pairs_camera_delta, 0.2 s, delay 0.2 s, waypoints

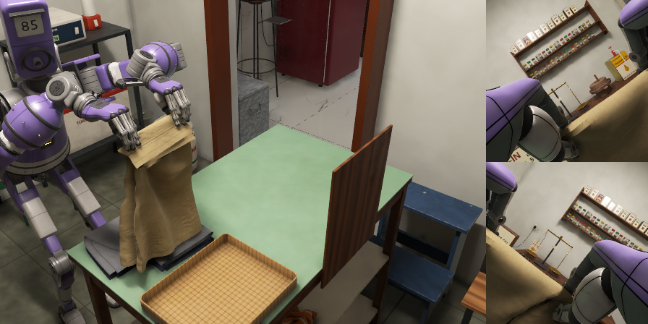R -269 -48 1156, 52 84 18, 69 -28 -67, 6, tips 16 29 125, 21 51 126, 2 50 127, -13 48 122. L -173 -108 1247, 39 92 6, -50 16 85, 3, tips 15 -32 125, 21 -51 126, 2 -50 127, -12 -47 122. Base. Camera 1766, -2 -84 -54

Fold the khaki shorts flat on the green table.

R: position x=-10 y=-47 z=-23 rotation rx=-0.2 ry=+0.4 rz=-0.4 grip=-6 thumb thumb_x=+3 thumb_y=+40 thumb_z=-18 index index_x=-2 index_y=-23 index_z=-12 middle middle_x=+4 middle_y=-13 middle_z=-7 ring ring_x=+0 ring_y=+0 ring_z=-1 | L: position x=-8 y=-47 z=-20 rotation rx=-1.6 ry=+0.8 rz=-1.2 grip=-3 thumb thumb_x=+5 thumb_y=-38 thumb_z=-18 index index_x=-4 index_y=+24 index_z=-12 middle middle_x=+2 middle_y=+14 middle_z=-8 ring ring_x=+0 ring_y=+0 ring_z=+0 | base forward=+0 left=+0 turn_left=+0.0
